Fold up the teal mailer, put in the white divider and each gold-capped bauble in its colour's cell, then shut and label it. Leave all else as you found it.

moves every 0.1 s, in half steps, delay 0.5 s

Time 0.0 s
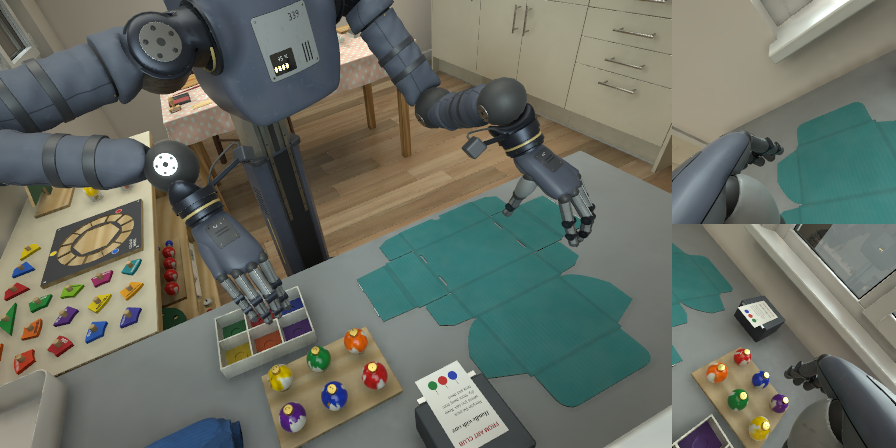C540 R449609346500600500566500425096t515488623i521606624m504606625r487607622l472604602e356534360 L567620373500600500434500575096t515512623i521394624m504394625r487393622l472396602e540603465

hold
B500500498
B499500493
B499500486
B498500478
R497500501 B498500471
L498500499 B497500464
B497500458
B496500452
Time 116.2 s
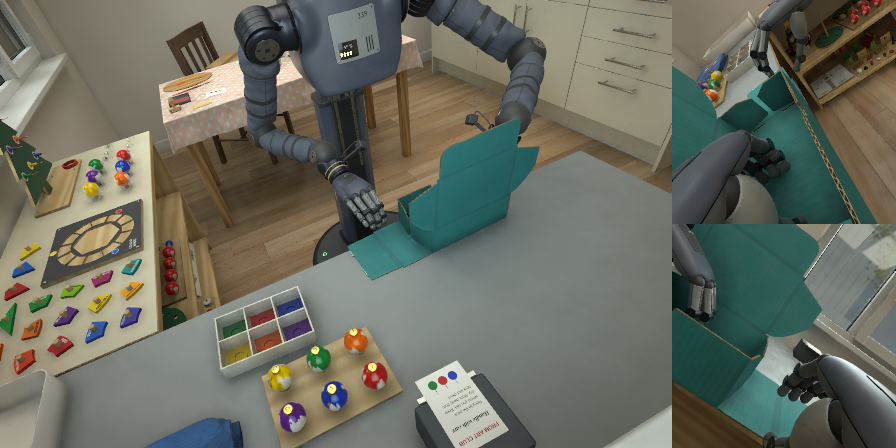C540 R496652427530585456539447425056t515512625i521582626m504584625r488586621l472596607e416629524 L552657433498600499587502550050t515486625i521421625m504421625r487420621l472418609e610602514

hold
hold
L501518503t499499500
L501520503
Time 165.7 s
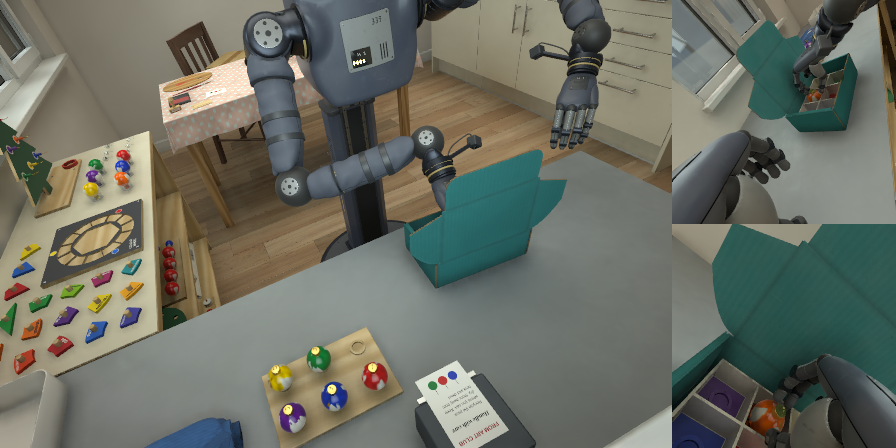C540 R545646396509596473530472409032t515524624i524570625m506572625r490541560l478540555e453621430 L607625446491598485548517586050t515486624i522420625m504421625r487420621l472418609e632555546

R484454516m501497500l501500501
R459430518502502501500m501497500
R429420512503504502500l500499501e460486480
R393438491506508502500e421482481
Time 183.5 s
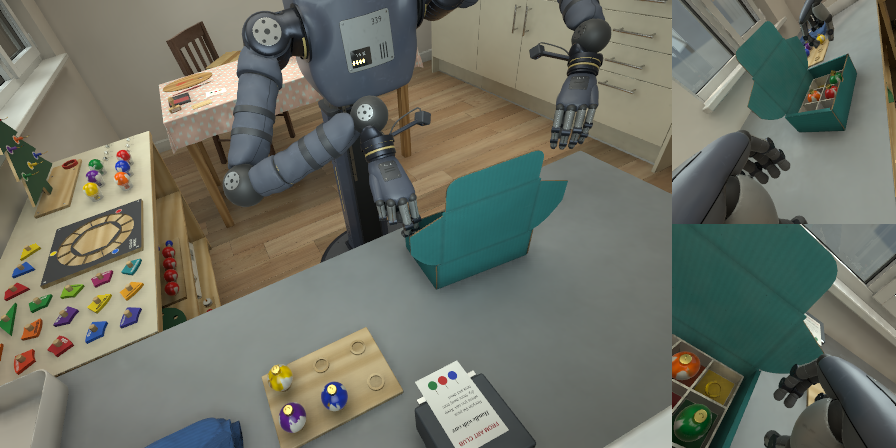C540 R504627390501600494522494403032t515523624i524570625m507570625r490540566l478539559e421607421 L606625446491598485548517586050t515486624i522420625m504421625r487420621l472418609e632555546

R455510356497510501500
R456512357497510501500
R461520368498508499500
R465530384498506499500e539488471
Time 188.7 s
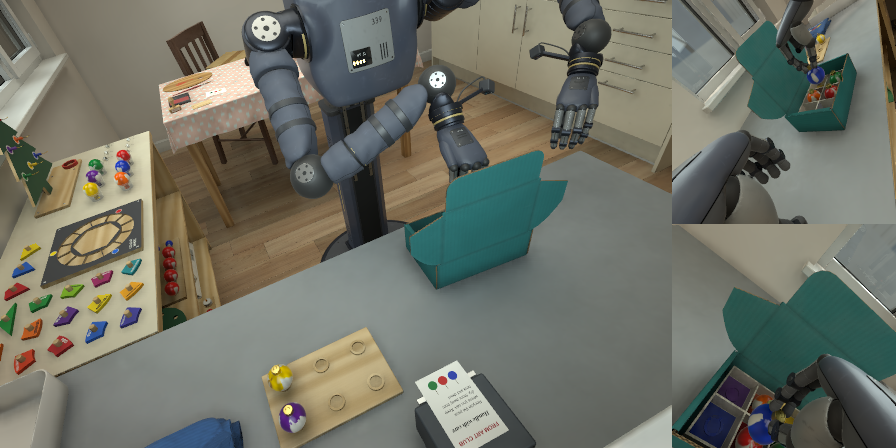C540 R552625410500600495531495405007t515534624i524555625m506558625r490543556l478542551e471609420 L607625446491599485548517586050t515486624i522420625m504421625r487420621l472418609e632555547

R500500500
R498504499
R497522498501498498500
R495544497
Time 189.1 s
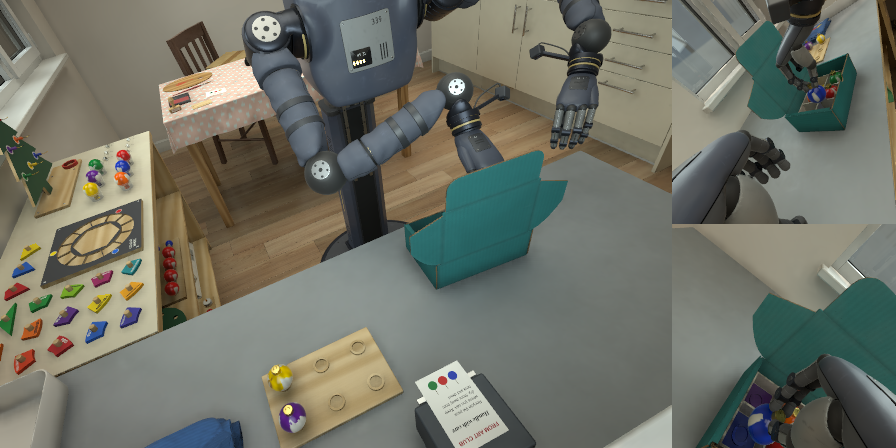C540 R556631412501600495531495405007t515534624i524555625m506558625r490543556l478542551e473610423 L606625446491599485548517586050t515486624i522420625m504421625r487420621l472418609e632555547

R497558498e480514508
R498560499498500499500t500512496i499495498m499492496e483512508
R501544498
R500530500500500500500
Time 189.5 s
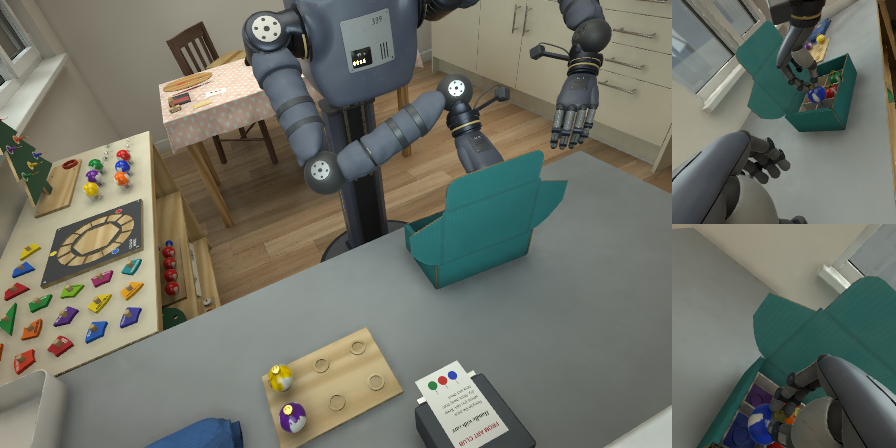C540 R556632411501600495531495405007t515534624i524555625m506558625r490543556l478542551e472611423 L607625446491598485548517586050t515486624i522420625m504421625r487420621l472418609e632555547

hold
hold
hold
Rt500509498i499497499m500495498
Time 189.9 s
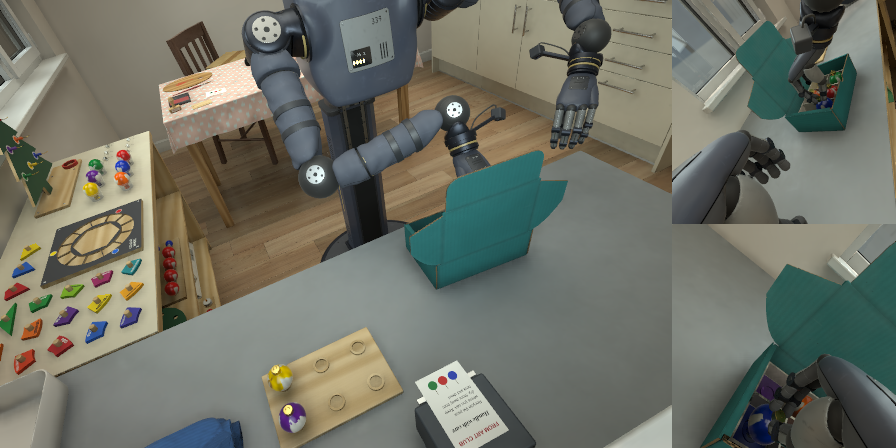C540 R556644411502600495532494405007t515534624i524555625m506557625r490543556l478542551e469614425 L607625446491598485548517586050t515486624i522420625m504421625r487420621l472418609e632555546

Rt500503499i500499499m500498499
Rt500499500i500501500m500501500
Rt500498500i500502500m500502500
Rt500497500i500503500m500503500
Rt500496500i500504500m500504500
Rt500489499i500513500m500510500r500498504l501498502
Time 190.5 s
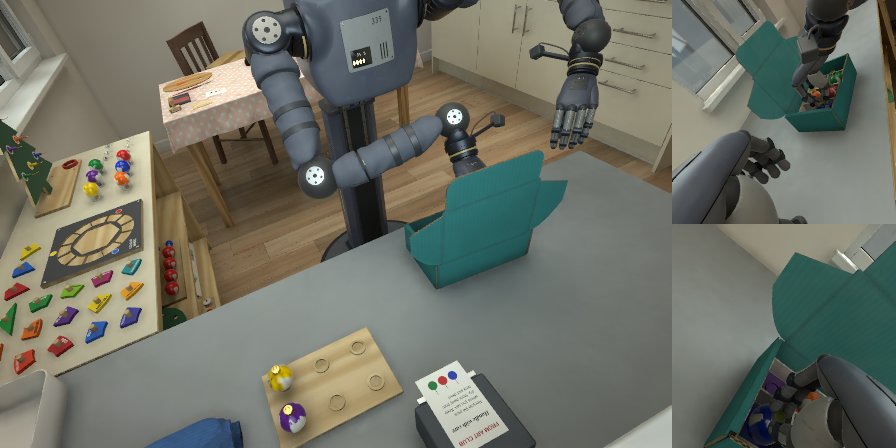C540 R556645411502600495532495405007t515534625i524555625m506557625r490543556l478542551e468615426 L607625446491598485548517586050t515486624i522420625m504421625r487420621l472418609e632555546

Rt500492500m500509500r500499504l501498505
Rt500496500r500498507l500499504
Rm501503500r500500504l500499503
Rr500501503l500500502
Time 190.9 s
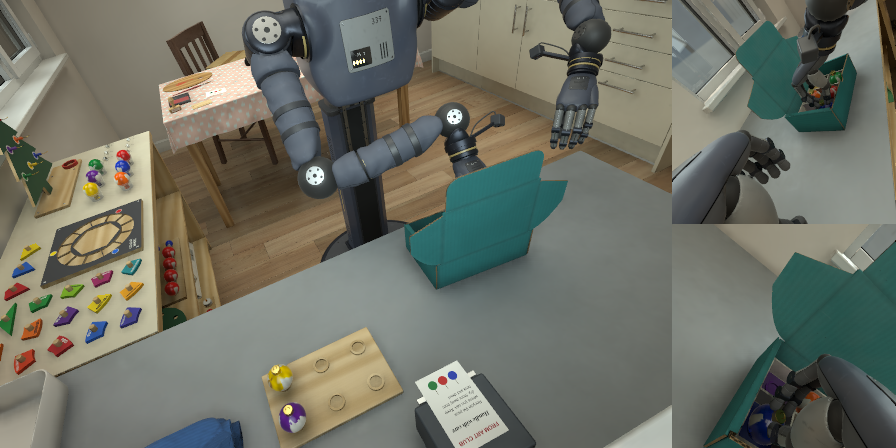C540 R556645411502600495532495405013t515531625i524558625m506560625r490543556l478542551e468615426 L607625446491598485548517586050t515486624i522420625m504421625r487420621l472418609e632555546

Rr500500502
R498496499i499500500r500500502l500500502
R496476499
R488450497r500499501l500500502
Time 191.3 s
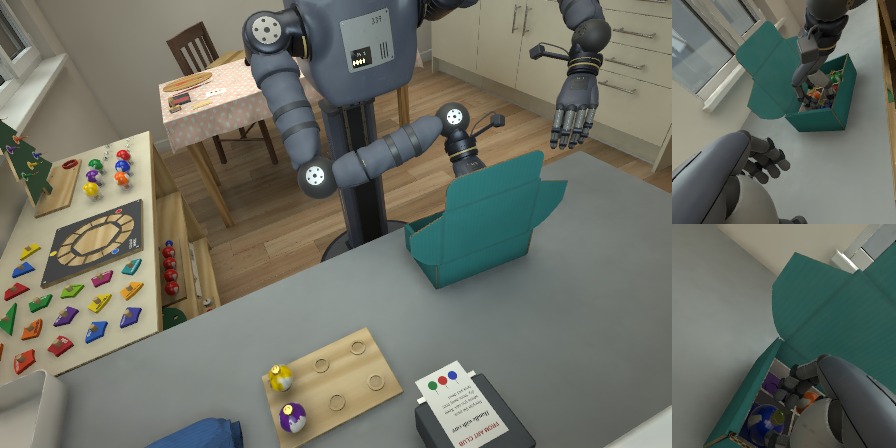C540 R556645411502600495532495405032t515523624i524570625m506570625r490541562l478540555e468615426 L607625446491598485548517586050t515486624i522420625m504421625r487420621l472418609e632555546

R466430487r500499501l501500501
R436424474500502500500r500499501l501500501
R399444461498506499500e419486467
R370472449497508501500e383490474
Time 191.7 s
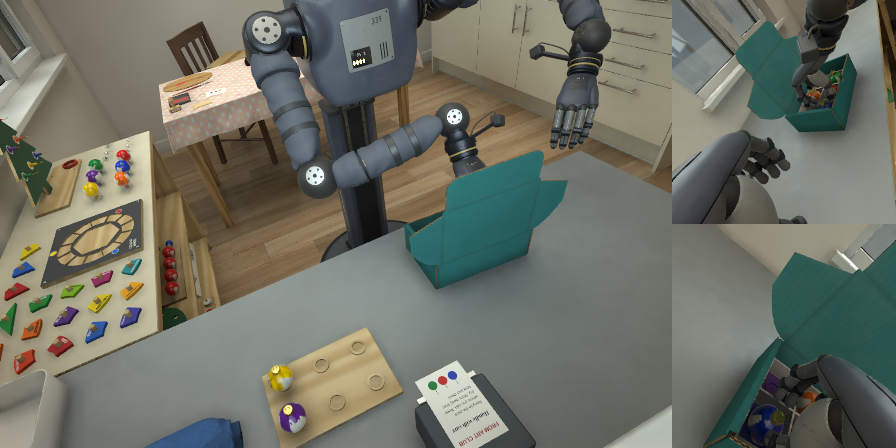C540 R556645411502600495532495405032t515523624i524570625m507571625r490541565l478539558e468614425 L607625446491598485548517586050t515486624i522420625m504421625r487420621l472418609e632555546

R358488443497510501500e364490488
R356492442500510500500e357482500
R358492443500508500500e355472508
R361490442497508501500e356462516
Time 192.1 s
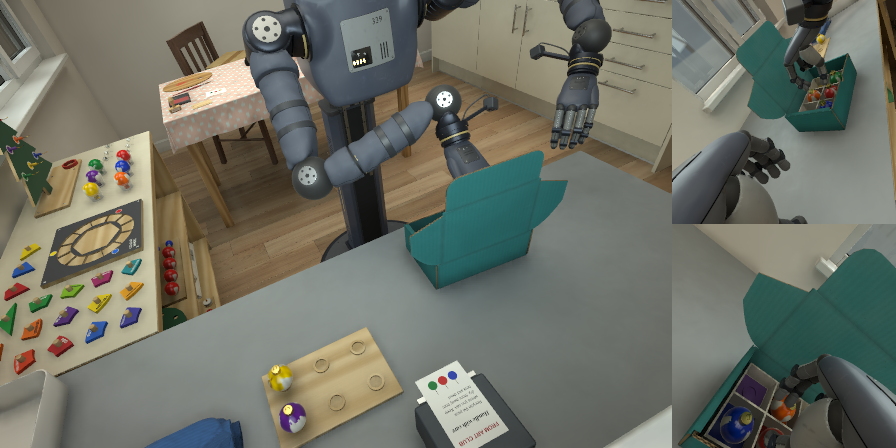C540 R546630407502600495531494405032t515523624i523570625m507571625r490540566l479539559e459611420 L607625446491598485548517586050t515486624i522420625m504421625r487420621l472418609e632555547

R367492432497510501500e366452523
R373496419497510501500e379444529
R385502403497510501500e402444528
R396508389497510501500e427450523
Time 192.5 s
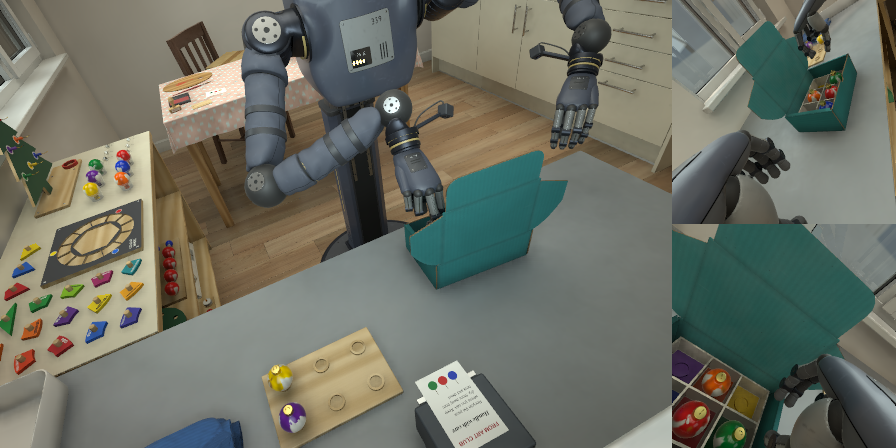C540 R516628395502600493524493403032t515523624i523570625m507571625r490540566l479539560e429607419 L606625446491598485548517586050t515486624i522420625m504421625r487420621l472418609e632555546

R402510384497510501500e448458516
R404510382496510499500e464464510
R406510381496510499500
R407512384496510499500
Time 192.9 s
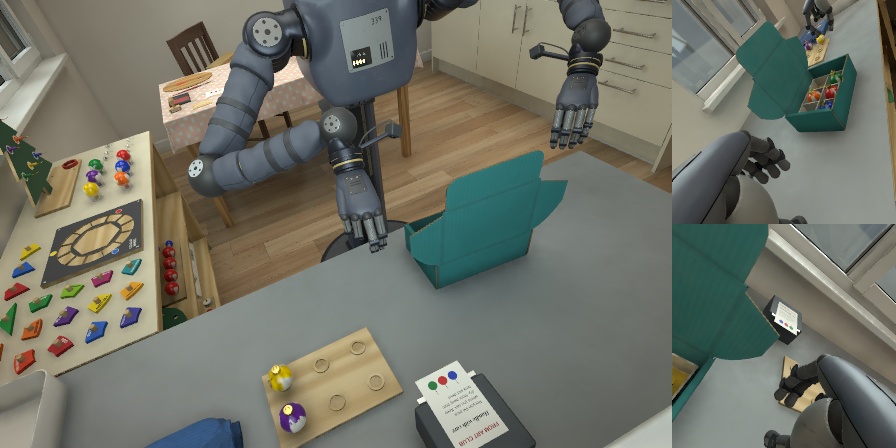C540 R488626379502600491518491402032t515523624i523570625m507571625r490540566l479539560e403596424 L606625446491598485548517586050t515486624i522420625m504421625r487420621l472418609e632555546

R415522397498508499500
R427534415
R448534438497502501500
R465530459
